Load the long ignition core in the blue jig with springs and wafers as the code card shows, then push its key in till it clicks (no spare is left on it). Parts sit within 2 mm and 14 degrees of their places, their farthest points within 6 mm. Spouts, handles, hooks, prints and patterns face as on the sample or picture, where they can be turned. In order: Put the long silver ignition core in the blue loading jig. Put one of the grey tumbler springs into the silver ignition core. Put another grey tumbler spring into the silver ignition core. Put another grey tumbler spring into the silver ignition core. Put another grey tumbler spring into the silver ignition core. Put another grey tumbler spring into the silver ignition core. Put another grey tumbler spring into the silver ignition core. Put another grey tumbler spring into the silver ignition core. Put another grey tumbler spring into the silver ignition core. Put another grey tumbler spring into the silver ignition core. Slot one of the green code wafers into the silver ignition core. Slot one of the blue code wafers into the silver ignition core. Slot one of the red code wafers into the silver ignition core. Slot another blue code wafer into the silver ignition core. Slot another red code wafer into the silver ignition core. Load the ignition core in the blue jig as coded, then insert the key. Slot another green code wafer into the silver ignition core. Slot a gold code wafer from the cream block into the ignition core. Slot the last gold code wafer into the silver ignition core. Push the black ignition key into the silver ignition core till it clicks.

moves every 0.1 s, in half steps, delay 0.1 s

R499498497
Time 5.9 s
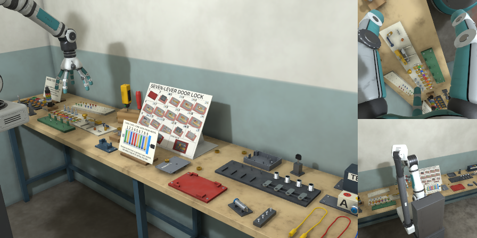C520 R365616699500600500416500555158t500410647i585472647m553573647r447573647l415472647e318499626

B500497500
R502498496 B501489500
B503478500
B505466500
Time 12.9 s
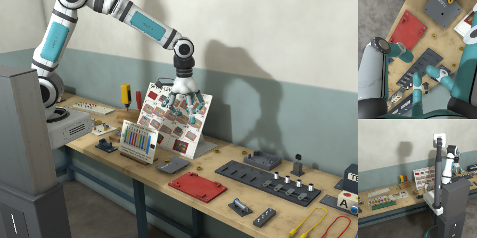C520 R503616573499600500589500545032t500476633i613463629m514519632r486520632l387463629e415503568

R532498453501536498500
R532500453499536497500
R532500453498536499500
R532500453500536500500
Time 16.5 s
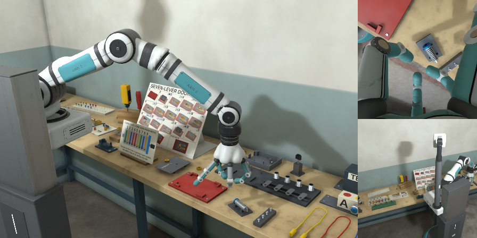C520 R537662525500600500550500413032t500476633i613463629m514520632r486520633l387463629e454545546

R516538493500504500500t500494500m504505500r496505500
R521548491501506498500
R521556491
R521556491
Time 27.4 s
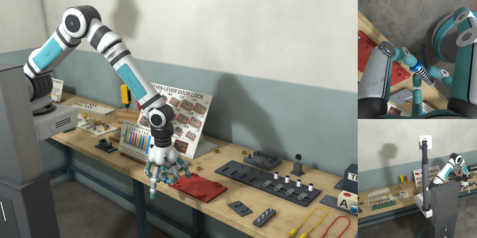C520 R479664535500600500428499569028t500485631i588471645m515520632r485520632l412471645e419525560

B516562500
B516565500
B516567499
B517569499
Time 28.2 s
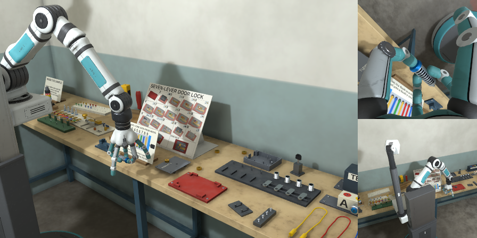C520 R439664578500600500428500570028t500485631i588471645m515520632r485520632l412471645e380525603

B516568500
B516566499
Rm493498497 B516563499
B515559499
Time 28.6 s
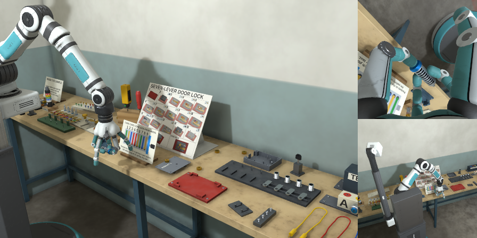C520 R418664600500600500428500570028t500485631i588471645m515520632r485520632l412471645e359526625

B514555500
B513551500
B511546500
B510540499
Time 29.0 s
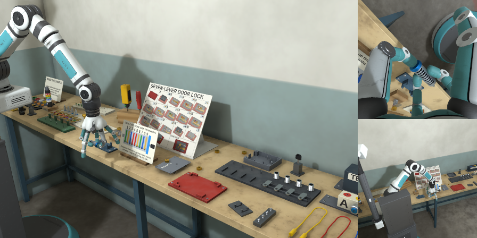C520 R402664618500600500428500570028t500485631i588471645m515520632r485520632l412471645e342526643

B509534499
B507528500
B505522500
B504515500
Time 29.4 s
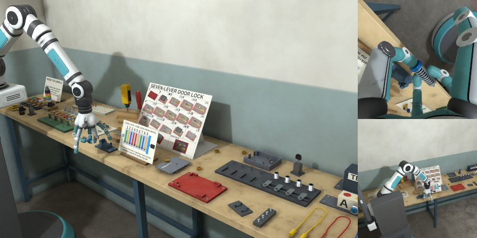C520 R392664629500600500428500570028t500485631i588471645m515520632r485520632l412471645e332525655

B502508500
hold
hold
hold
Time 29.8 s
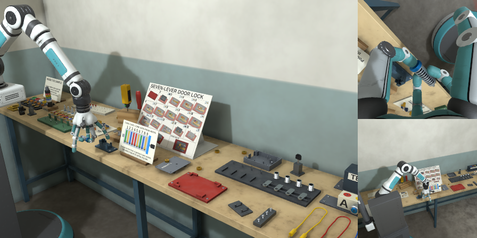C520 R390664631500600500428500570028t500485631i588471645m515520632r485520632l412471645e329525658

Rr507498497
hold
hold
hold
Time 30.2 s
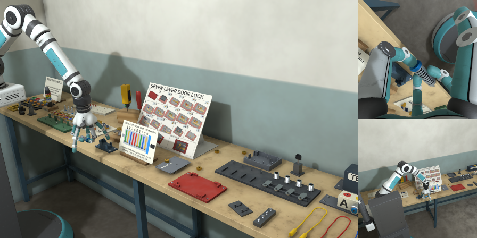C520 R390664631500600500428500570028t500485631i588471645m515520632r485520632l412471645e329525658

R497502514
R497504529
R501508546
R512508556
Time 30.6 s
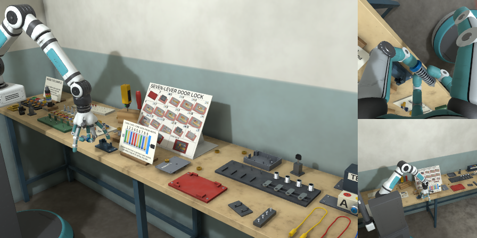C520 R390665634500600500428500570028t500485631i588471645m515520632r485520632l412471645e329525659

R530506564500498500500
R547502566
R555500556
R554500543501498498500
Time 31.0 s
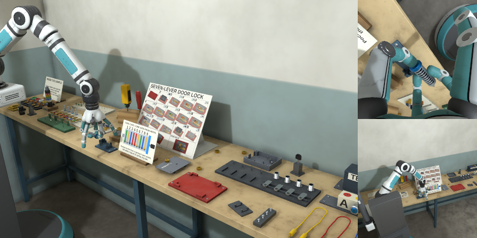C520 R398667648499600500428500569028t500485631i588471645m515520632r485520632l412471645e333527666

R549500528
R540504518
R528508511
R515510506500500500500
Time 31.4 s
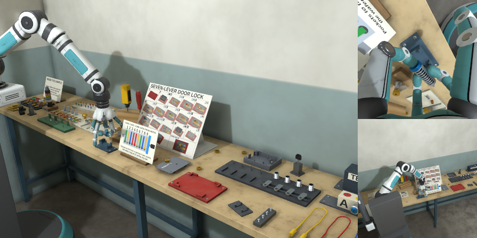C520 R408668654500600500427500569028t500485631i588471645m515520632r485520632l412471645e338532669

R504506501
hold
hold
hold
R498506499502500501500
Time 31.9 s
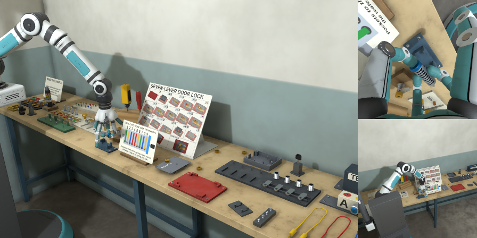C520 R410669654500600500427500569028t500485631i588471645m515520632r485520632l412471645e340534670

R498516499504502500500
R496522499
R496522499502502501500
R497520501
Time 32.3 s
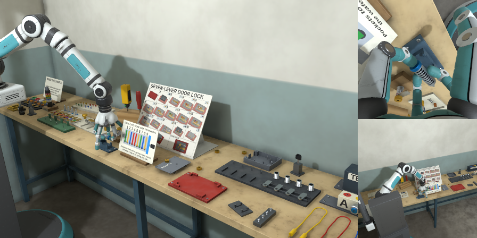C520 R409673654500600502428498569028t500485631i588471645m515520632r485520632l412471645e341536669

R497520501
R497520501
R497520501
R496518500
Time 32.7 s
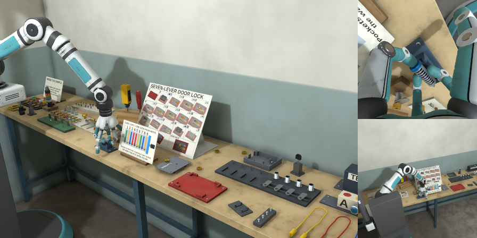C520 R409678654499600502428498570028t500485631i588471645m515520632r485520632l412471645e343540668

R495514502
hold
hold
Rm495498498r505498498
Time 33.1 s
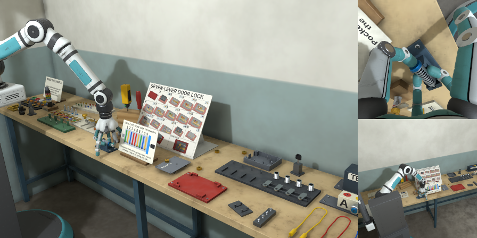C520 R409681655499600502428498570028t500485631i588471645m516520632r485520632l412471645e344542668

Rm498500499r502499499
Rt500499500m500501500r500501500
Rm500501500r500501500
Rt500499500m500501500r500501500
Rt500498500m500501500r500501500
Rt500496500i502500499m501503500r498503500l498500499
Rt500490501i509497495m504507503r496507503l491497495
Rt500488502i513496493m505509505r495509505l487496493
Rt500490501i517495490m503506504r497505503l483495490
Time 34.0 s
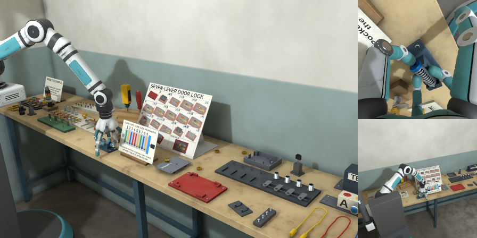C520 R409681655499600502428498570037t500479631i591470644m518524633r482524633l409470644e344542668

Rm503505503
Rt500498500i510497492l490497492
Rm503504503l494498494
Ri504498496m503504503
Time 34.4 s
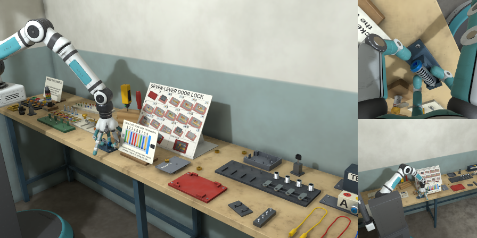C520 R409680654499600503428498570049t500469632i608465634m520527635r480528635l392465634e344541668

Ri503499497
Rr499501501l498499499
Rm503505504
Rr501499499
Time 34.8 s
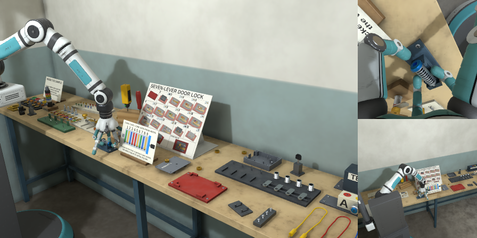C520 R409680654499600502428498570050t500469632i612464629m520527635r479528636l387463629e344542668

Rm504505504r502498497
Rr502497497
hold
Rm504506504
hold
hold
hold
Rm505506504
hold
R496504500m505507504
hold
hold
hold
Rm505506504
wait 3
R496498500
R496490500m505506505
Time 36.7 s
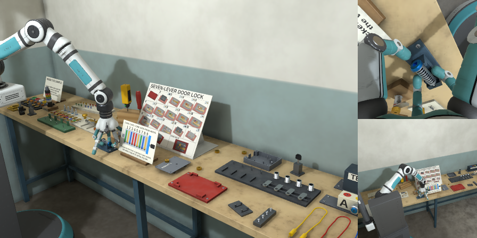C520 R409680654499600503428498570049t500469632i613463629m521529636r481526633l387463629e344542668

R497480501
R497470501m498497498
R497470501m495493494
R498476499m495493493
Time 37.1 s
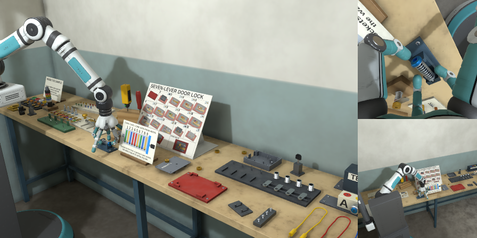C520 R409677655499600502428498570053t500469632i613463629m525534640r481526633l387463629e342539668

R498486499m496495495
hold
hold
Rt500500501m499499500
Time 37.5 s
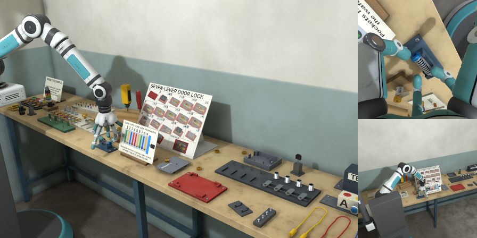C520 R409673654499600502428498570047t500469632i613463629m519526633r481526633l387463629e341537669

R498496499t500499500m499499500r501498500
R496488499t500503500m497496500r503496500
R489476496500502500500t500507500m495493500r505493500
R474470490500504500500t500510500m494492500r506492500
R458472481500506500500t500509500m494491500r507491500
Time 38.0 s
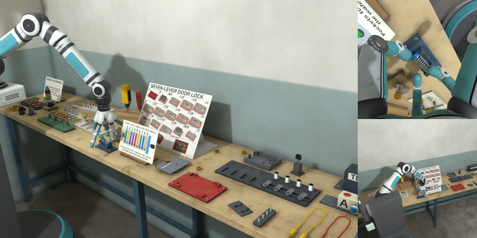C520 R408670654499600502429498570036t500474633i613463629m515521633r485521633l387463629e340535669

R443480471500510500500t500509500m493491500r507490500
R432490460500512500500t500509500m497495500r504495500
R436496444498514499500t500504500m497495499r503496499
R454498432497516501500t500500499m499499499
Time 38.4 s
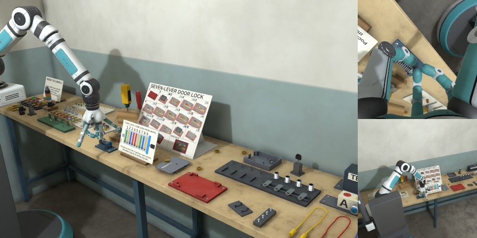C520 R395667646500600502434498575014t500485633i613463629m509512633r491512633l387463629e333527666

R496498425497518501500t500502498i498500502m498497498r503497498l501500501
R539500425498518499500t500502500i500500501m499499500r501499500l500500499
R555512434498516499500t500501500r500499500l501500500
R551524443497514501500t500502499i498501502m498498499r502498499l502501501
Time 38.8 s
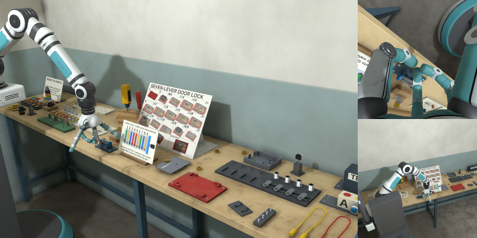C520 R397667630500600501445499583009t500487632i613463629m508510632r493510632l388464630e332529658

R537540461498512499500t500500501i500500499m499500500r501500500l498499498
R522550477498510499500t500502500i501500499m499499499r501499499l497499497
R513550490498508499500t500500501i504499496m500500501r500501500l494498494
R510542497498506499500i504499496l496499496
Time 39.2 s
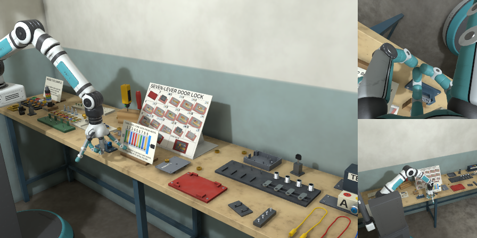C520 R405677622499600500452499588007t500488632i609465632m507509632r493509632l391464633e338541653

R507532503l497499498
R508522507501502498500i502499497
R508510512l497499497
R511502515i502499498
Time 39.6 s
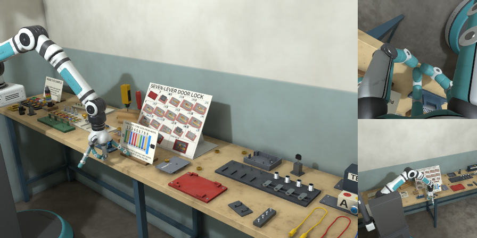C520 R407683623500600500455500589008t500488632i609465632m508510633r493509632l389464631e341548652

R514498519i502499498
R514498519
R514498519i504499496
R515498517
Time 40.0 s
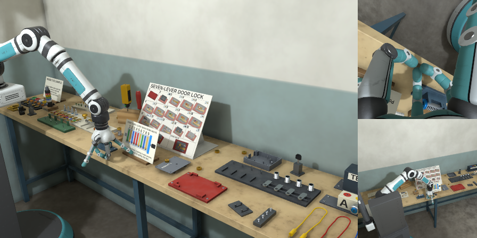C520 R410683627500600500455500589008t500488632i609465633m508510633r493510632l388463630e343549654

R515498517
R513498516i502499498
R511498515l498501499
R510498513
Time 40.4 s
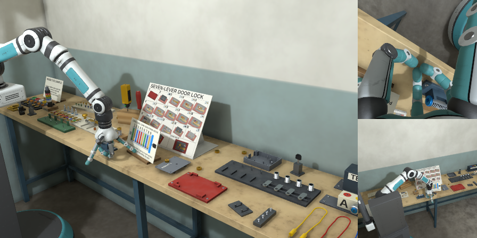C520 R413683630500600500455500589008t500488632i609465633m508510633r493510632l388463630e344550656

R505498509i504499496
Rl500501500
Rl500501500
Rl499499498
